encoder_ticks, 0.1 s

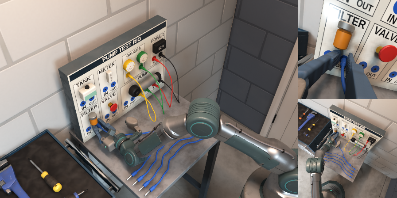R joints -36 55 92 40 -61 156, 765 354 962, 100 3 -3, 3 -100 6, 19. Torso joints 134. Base. Camera -79 803 2057, 53 -47 -71, -66 -75 0
1644,2672,3089,2498,1349,3824,19,134,0,0,2048

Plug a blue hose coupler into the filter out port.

1640,2667,3103,2503,1340,3827,28,134,0,0,2048
